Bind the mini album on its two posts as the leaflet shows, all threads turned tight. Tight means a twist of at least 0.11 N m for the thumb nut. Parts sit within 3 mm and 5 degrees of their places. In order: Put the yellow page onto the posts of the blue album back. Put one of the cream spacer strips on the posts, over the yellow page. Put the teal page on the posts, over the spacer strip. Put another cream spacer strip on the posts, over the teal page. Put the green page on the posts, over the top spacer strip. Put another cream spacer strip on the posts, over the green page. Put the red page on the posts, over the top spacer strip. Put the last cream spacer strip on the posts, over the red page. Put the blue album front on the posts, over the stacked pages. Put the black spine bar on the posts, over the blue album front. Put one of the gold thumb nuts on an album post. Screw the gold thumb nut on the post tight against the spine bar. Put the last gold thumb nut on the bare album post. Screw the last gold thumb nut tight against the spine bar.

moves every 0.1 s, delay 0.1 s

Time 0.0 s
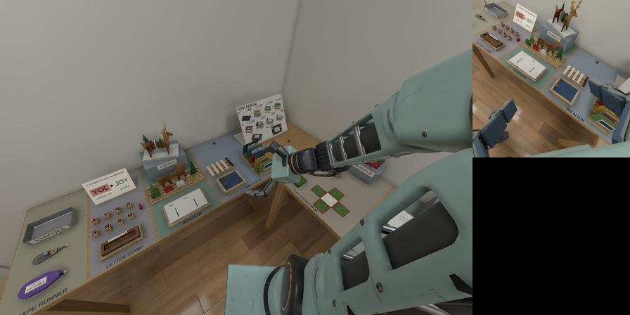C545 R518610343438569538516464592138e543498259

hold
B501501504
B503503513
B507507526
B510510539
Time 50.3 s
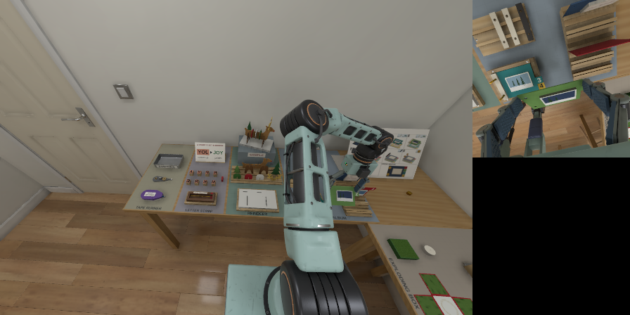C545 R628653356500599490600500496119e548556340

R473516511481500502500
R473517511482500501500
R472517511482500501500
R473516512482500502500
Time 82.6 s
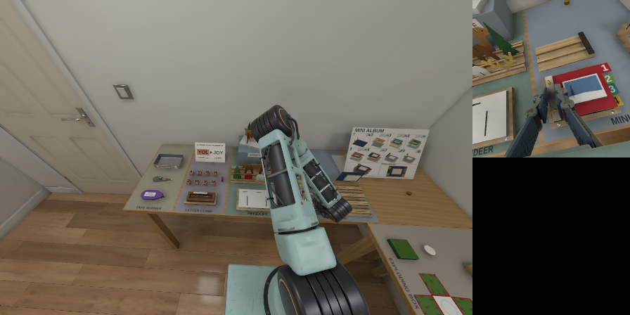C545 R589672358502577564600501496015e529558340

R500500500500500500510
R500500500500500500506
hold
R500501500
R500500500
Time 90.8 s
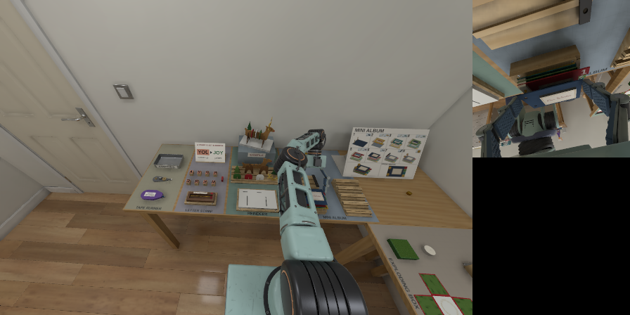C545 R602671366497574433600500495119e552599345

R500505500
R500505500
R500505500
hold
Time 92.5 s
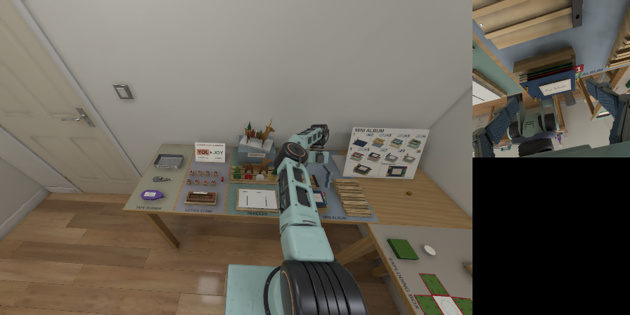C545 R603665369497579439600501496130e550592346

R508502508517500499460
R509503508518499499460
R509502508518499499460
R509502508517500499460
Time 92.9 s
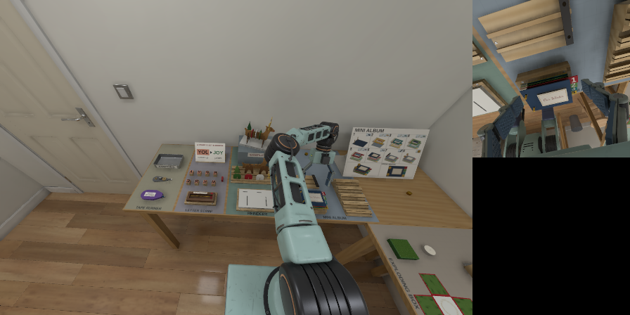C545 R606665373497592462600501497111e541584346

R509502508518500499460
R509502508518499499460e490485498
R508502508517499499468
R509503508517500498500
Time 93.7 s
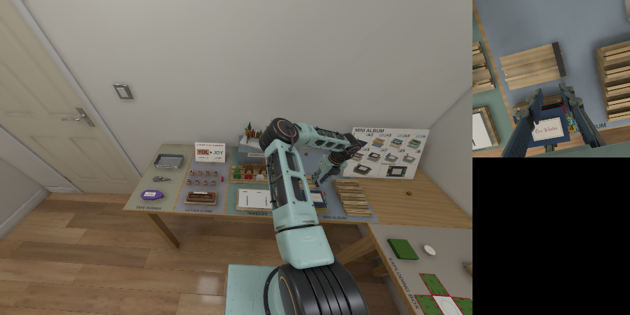C545 R614668380499599515600501499036e536569344

R509508508518499499500e512495499
R509509507518500499500e515497499
R509510507518500499500e517501500
R509509508517499499500e517506501
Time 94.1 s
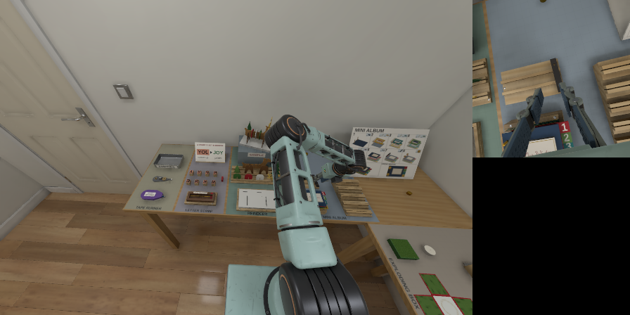C545 R618672383499592540600501500036e541567344

R508508506516500499500
R506507505513500499500
R505504504509500499500
R503502503505500500500
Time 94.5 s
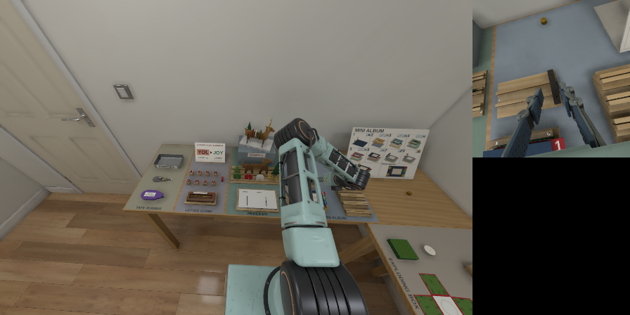C545 R621676386500580560600500500036e549570344

R501501500502500500500
R500500500
hold
hold
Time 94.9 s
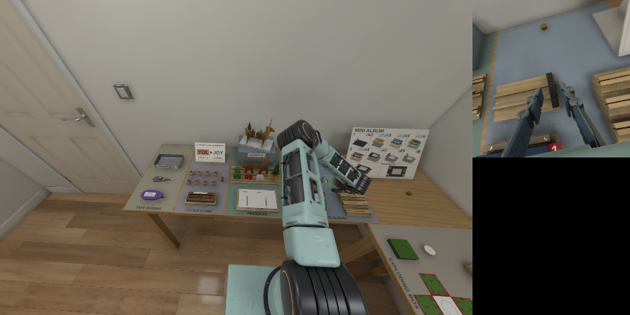C545 R622676387500577564600500500036e550571344

R500504503500500500492
R500508507
R500513511500500501500
R500515513
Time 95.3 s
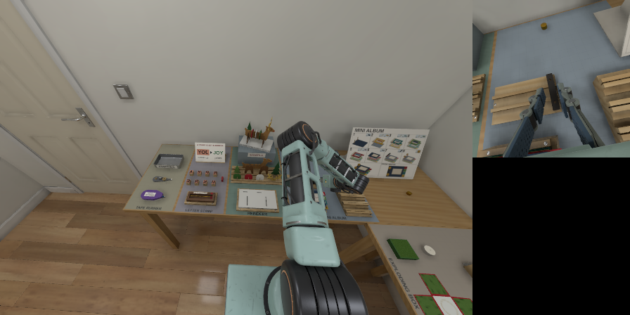C545 R622678388500577564600500500028e551573344

R500513511500501500500
R500509507
R500504504
hold
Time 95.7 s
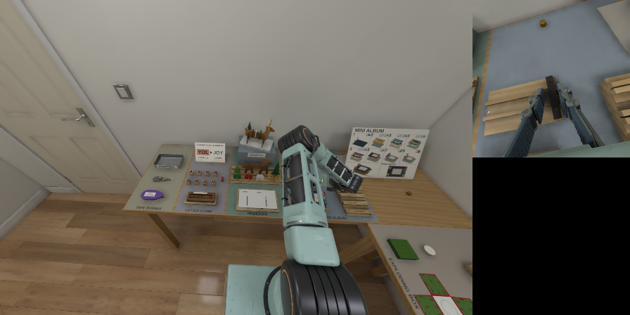C545 R622684393500577564600500500028e552576345

hold
R500500500500500500481
Re497504501
hold
hold
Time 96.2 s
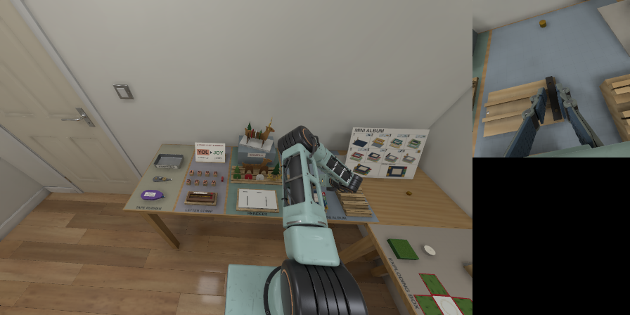C545 R622684393500577564600500499017e552577345

hold
hold
R500499500
R500495500
R500488499
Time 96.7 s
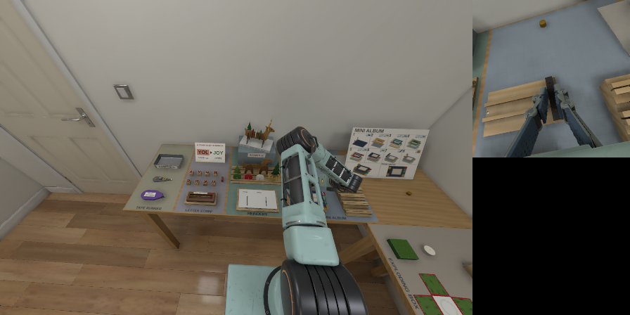C545 R622684393500577564600500499015e551578345

R496478495
R491469491
R482468480e479473496
R474473470499501500500
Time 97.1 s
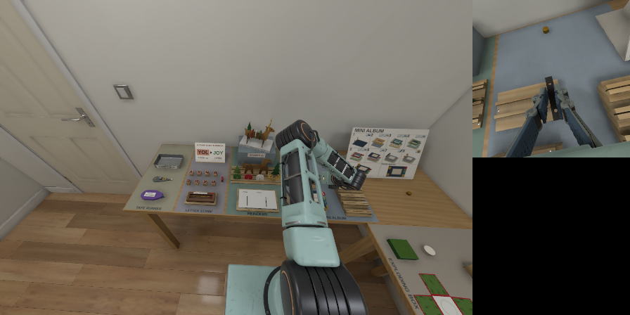C545 R621677392500577564600500499015e548570344

R468480463
R466487461500501500500e476479493
R466495460e477487495
R466500461500501501500e481492496
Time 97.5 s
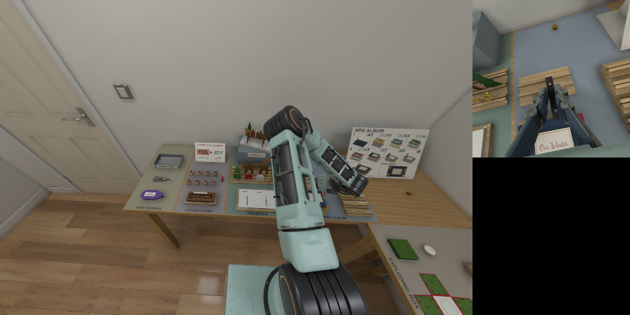C545 R609665378502577564600500498015e537558341

R469503464e484495497
R474503470e489497498
R482503480499500500500e493499498
R489502488e495500499
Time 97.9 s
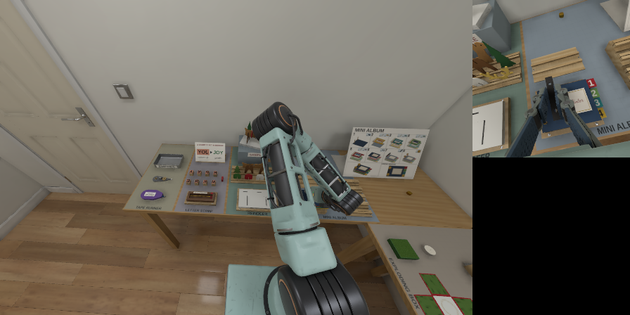C545 R595665360503576564600500496015e530556339

R495501494
hold
hold
hold
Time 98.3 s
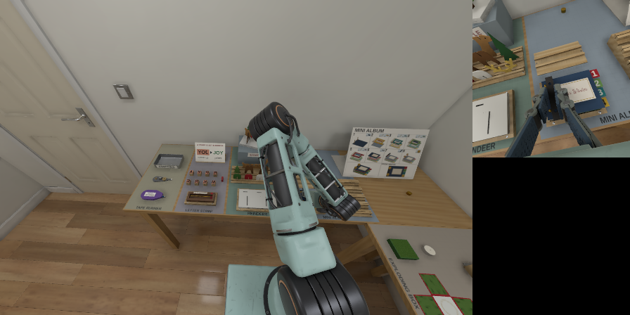C545 R592666356503577564600499496015e528556339

R499501500
R496501501
R495501502
R495501502
R495501502500500501500
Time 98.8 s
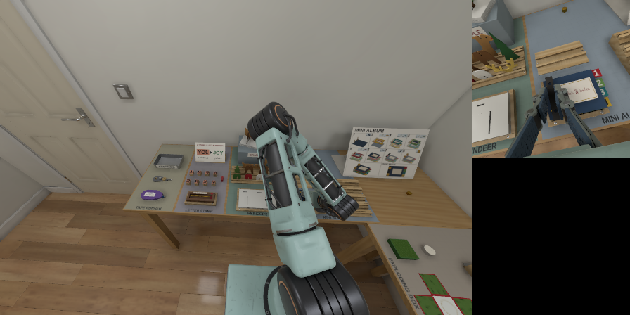C545 R590666357503577564600500496015e527556339

R496501502
R497501502
R499503501
R500504500
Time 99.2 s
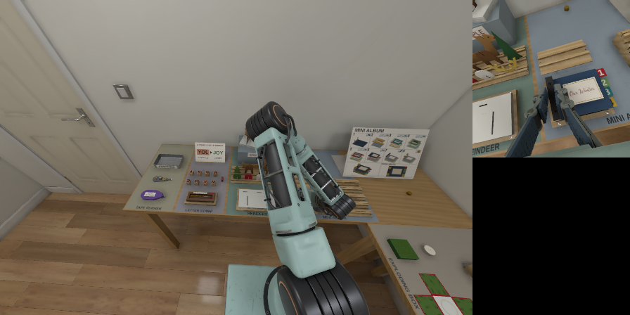C545 R588667358502577564600501496015e526555338

R500505499
R500505500
R500505500
R500505500
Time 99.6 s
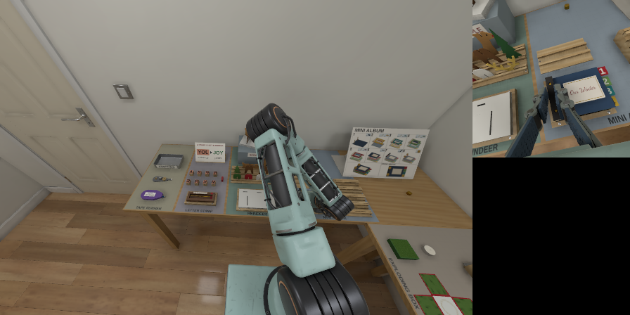C545 R588669358502577564600500496015e526557339

R500505500
R500504500
hold
R499501500
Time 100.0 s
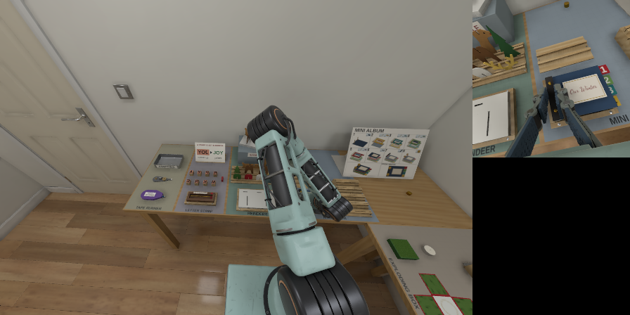C545 R589671358502577564600500496015e527559340

hold
R500501500499500500500
hold
hold
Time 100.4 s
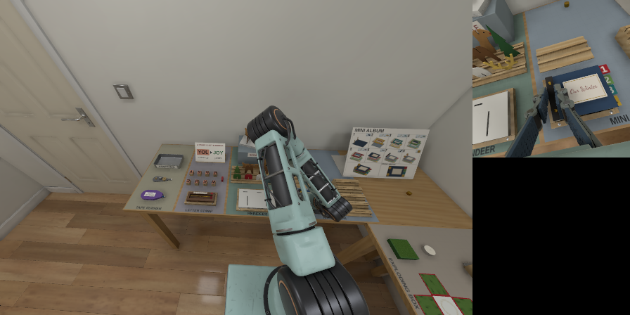C545 R588671358502577564600500496015e527559340

R500501500500500500500
R500501499501500500500
Re501505501
hold
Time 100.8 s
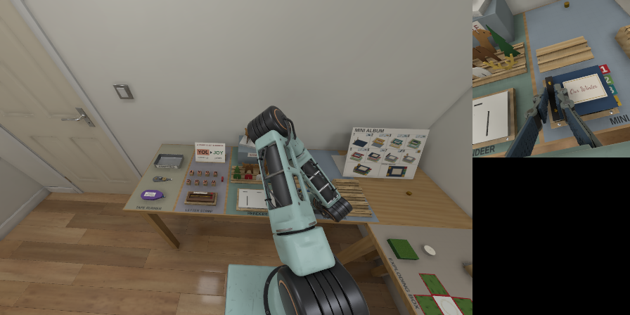C545 R588671358502577564600500496015e527559340

hold
hold
R500501500500500500510
R500501500500500500506
hold
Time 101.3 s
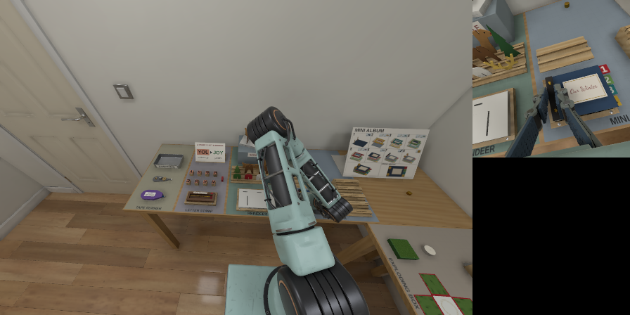C545 R588671358502577564600500496015e527559340

R501501500
R501500500
R501494498
R501486498500500500529
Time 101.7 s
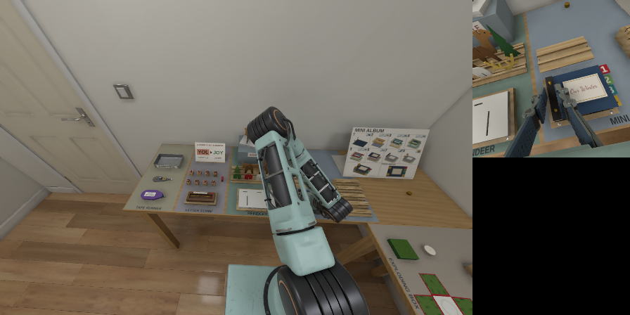C545 R588671358502577564600500496021e527559340

R501473500e493477490
R503465506e489470486
R507465517e491470484
R509472525e494476486
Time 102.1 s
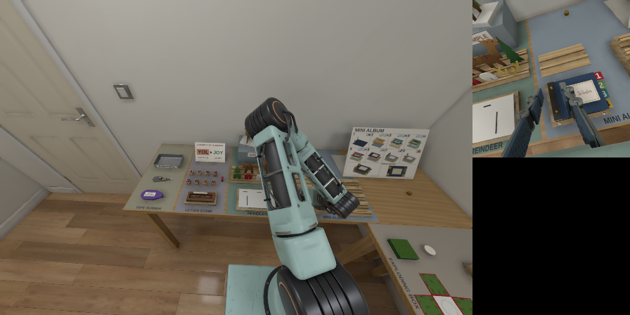C545 R589660358502577564600500496043e524550336

R507481522e496485491
R504489513
R502496506
hold
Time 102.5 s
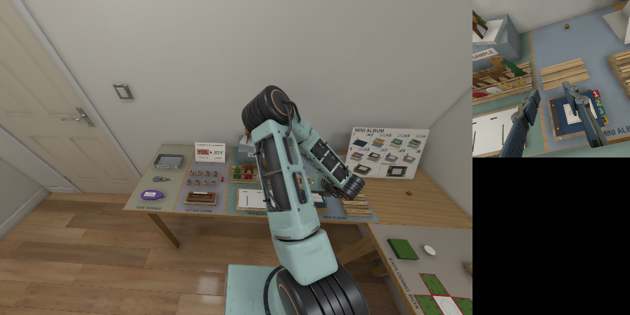C545 R592651366502577564600501496050e523543332

R500500500
hold
hold
B502495500
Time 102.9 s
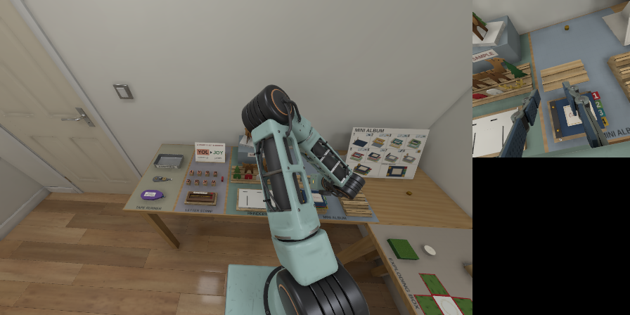C545 R592651367502577564600500496050e523543332

B506488500
B511481500
B514475501
B516470501
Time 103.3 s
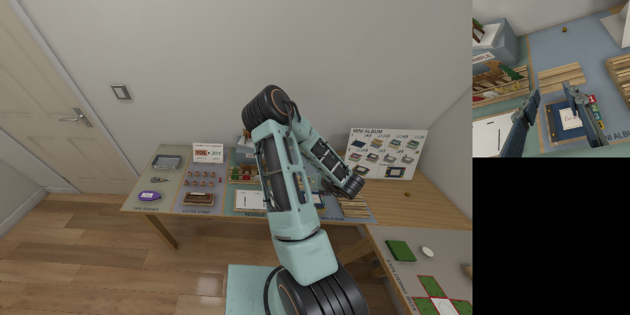C545 R592651367502577564600500496050e523543332

B516468500
B516469500
B516471501
B514474501
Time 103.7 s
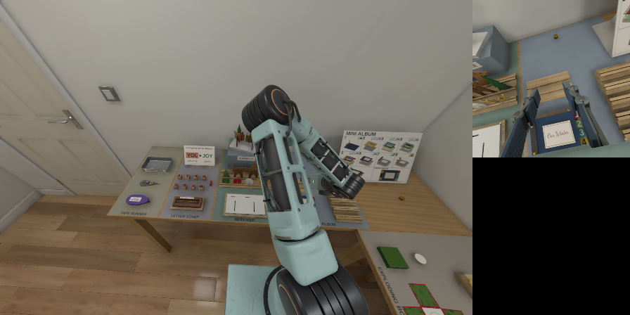C545 R592651367502577564600500496050e522543332

B511479500
B507487500
hold
hold
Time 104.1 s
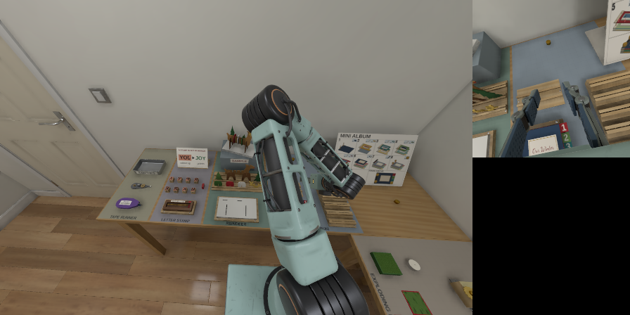C545 R592651367502577564600501496050e522543332

hold
hold
hold
hold
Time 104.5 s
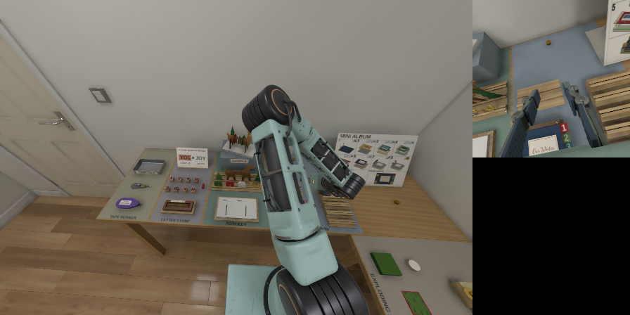C545 R592651367502577564600500496050e523543332

R501498506
R502496514
R503496527501500500500
R504496540502500500500e498505502
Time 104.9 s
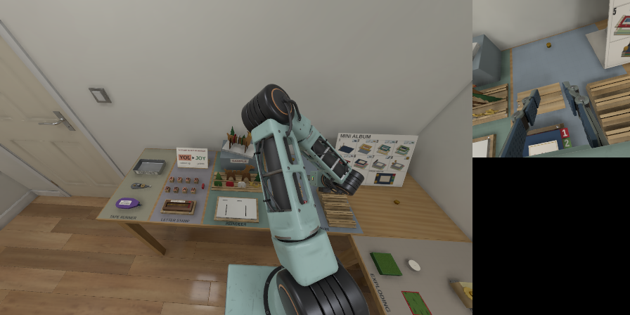C545 R593650371502576564600500496050e522542331

R505498549502500500500e498510505
R506500552502500499500e501512507
R507505552503500499500e505517510
R507511551503500500500e508522513
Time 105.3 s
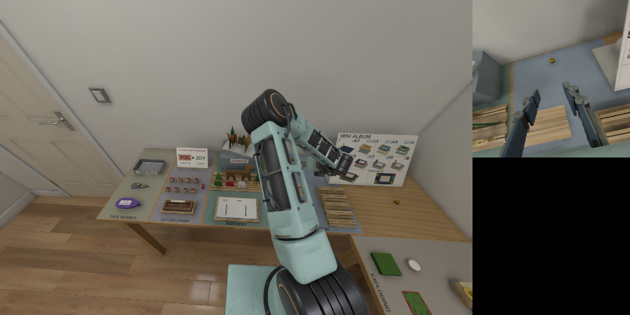C545 R594650393502575567600500497050e523545333

R507518549503500500500e510528515
R507523548503500499500e512531515
R506528545503500499500e512534514
R505532541e514536513
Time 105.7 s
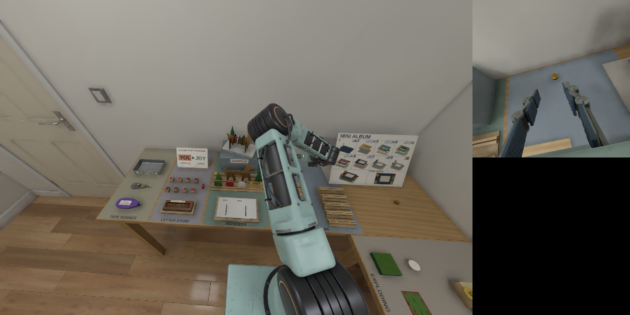C545 R597658414501572569600500497050e527557339

R504535536e513536511
R503534529e513534509
R502527519
R501517511
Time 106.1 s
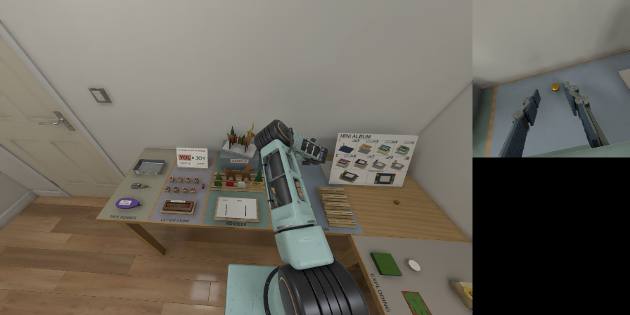C545 R598673429501572570600501498050e533572344

R501508504
R500503501501500500500
hold
hold
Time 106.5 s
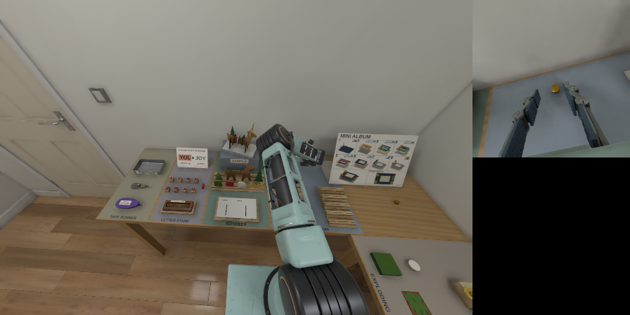C545 R598676431502571570600500497050e535576345

R502505503500500500486
R503511507
R504519512
R504523515
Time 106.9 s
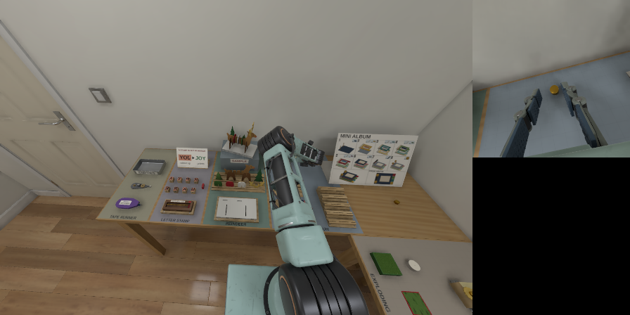C545 R599679433501571570600500497038e536578345

R503519514e508521501
R501512511
R500505506
hold
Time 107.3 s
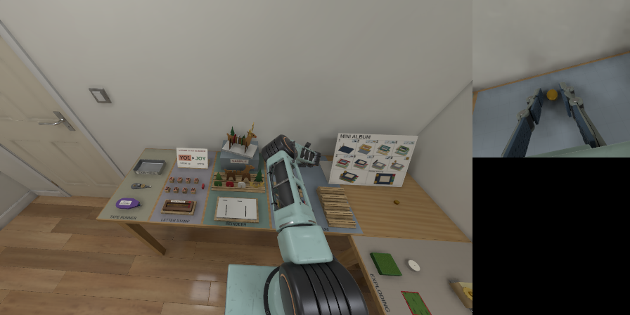C545 R599686439501571570600500498036e540587346

hold
R500500500500500500477
hold
hold
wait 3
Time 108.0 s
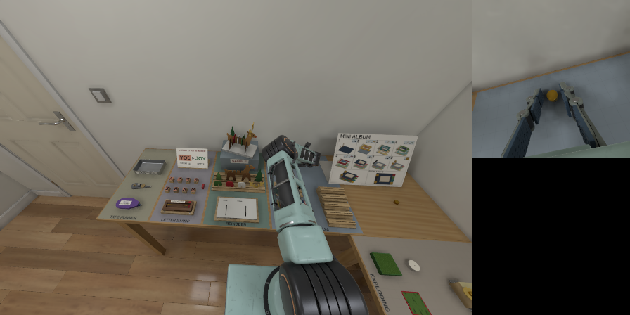C545 R600687439501571570600500497036e541587346

hold
hold
hold
hold
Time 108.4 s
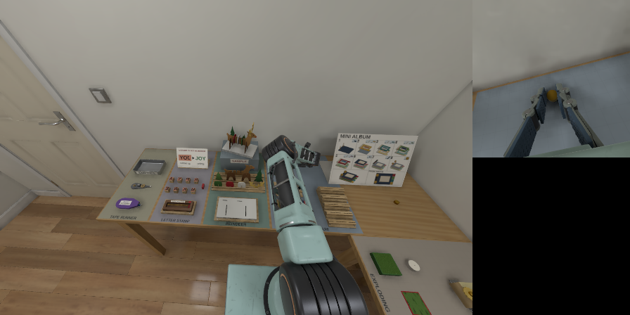C545 R600687439502571570600500497021e541587346

R500499500
R500495499
R500489497
R499479495
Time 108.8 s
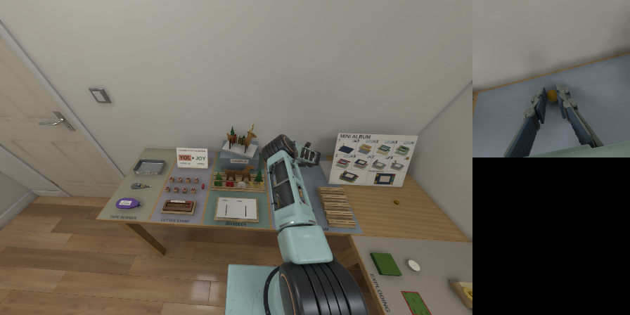C545 R600685438502571570600500497021e540586346

R499469492500500500490e489476498
R499461484e485469496
R498458477
R493462470500497500500
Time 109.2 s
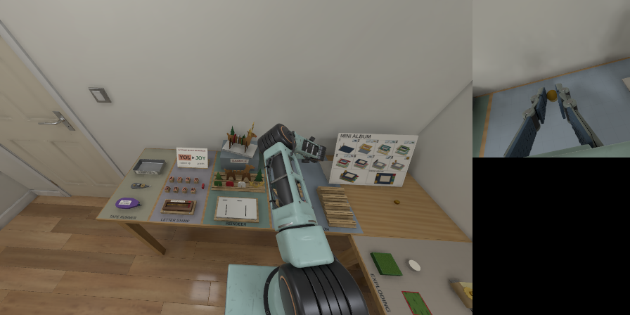C545 R599670433502571571600500497021e536576345

R488470464500494500500e485467491
R481482459500490500500e487478493
R475493457499487500500
R473500456499486500500
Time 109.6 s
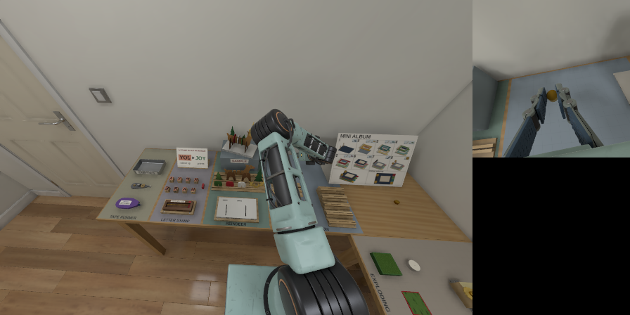C545 R594659416495570571600499507021e530562342

R472503455500486500500e495493497
R472503455500486501500e496496498
R473504456499486501500e498496498
R474504455499486500500e500496498
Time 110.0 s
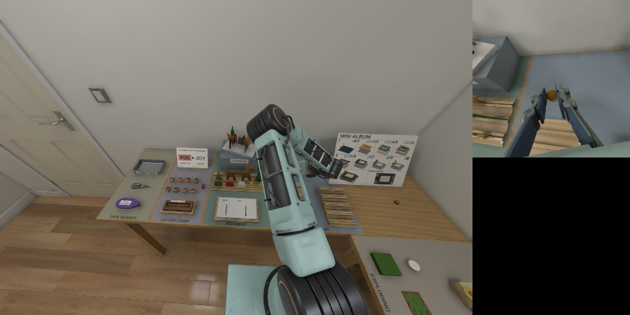C545 R583660399483570569597499524021e526557339

R475504454500486500500e500500500
R475505454500486501500e501503502
R476506454499487501500e502504502
R477506454499488500500e502505502
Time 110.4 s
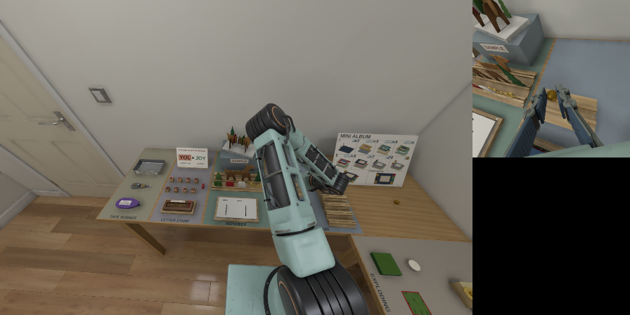C545 R571662377468570564589500545021e526557339

R477506454499488500500e502508503
R480505460500490501500e504509504
R484505466500491501500e505508504
R489504476499493500500e504506502
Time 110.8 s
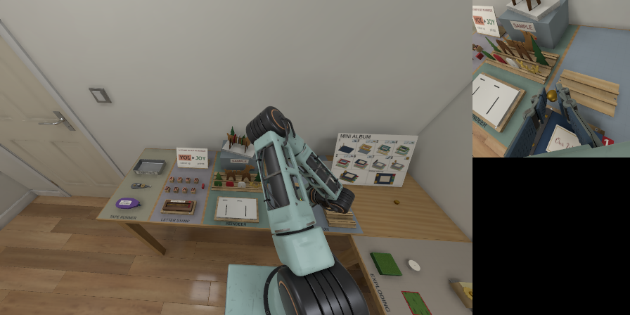C545 R563663360460570559582499557021e526559340

R493503485499496500500e502504501
R497501494e500503501
hold
R500500500
